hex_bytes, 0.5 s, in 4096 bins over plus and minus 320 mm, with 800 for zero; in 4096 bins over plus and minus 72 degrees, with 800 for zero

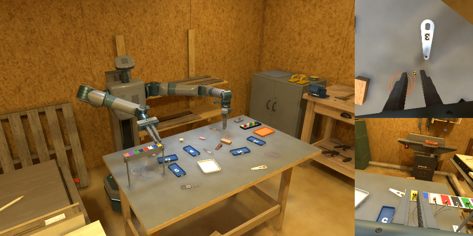R -135 690 1283, 46 41 -79, -86 0 -51, 15. L 343 854 1789, 0 100 0, 30 0 96, 30. Base. Camera 909, -1 39 92, 100 3 0

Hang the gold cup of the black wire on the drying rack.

77578B5BD8476F3513C468028017FE800800800C46800800800
